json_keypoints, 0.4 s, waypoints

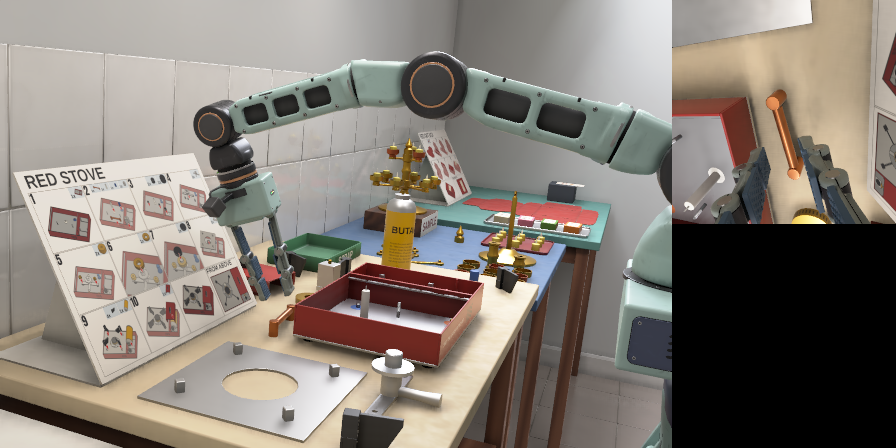R 636 -23 895, -31 -18 -93, 93 13 -34, 32. Base. Camera 118 1029 1236, 36 -91 -19, -92 -38 8
{"arm": {"points": [674.0, -1.1, 1006.7, 612.3, -26.3, 903.6, 660.6, -19.3, 886.0]}, "base": [0.0, 0.0, 0.000]}

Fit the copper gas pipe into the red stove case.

{"arm": {"points": [662.6, -6.8, 963.9, 602.1, -31.2, 860.2, 647.6, -24.9, 843.7]}, "base": [0.0, -0.2, 0.000]}
